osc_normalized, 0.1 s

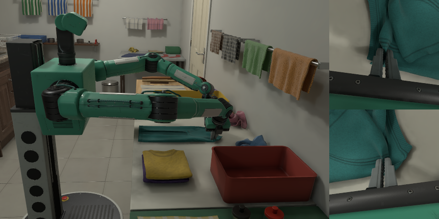R 743 -54 21, 0 43 -90, 100 0 1, 4. L 746 73 21, 2 -42 -91, -100 -1 -2, 6. Base. Camera 372 -1257 610, 9 93 -34, 100 -9 3

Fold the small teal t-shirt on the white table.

[-0.022, -0.002, 0.065, -0.005, -0.017, 0.000, 0.93, -0.029, 0.001, 0.064, 0.002, -0.011, -0.001, 0.92, 0.000, 0.000, 0.000]
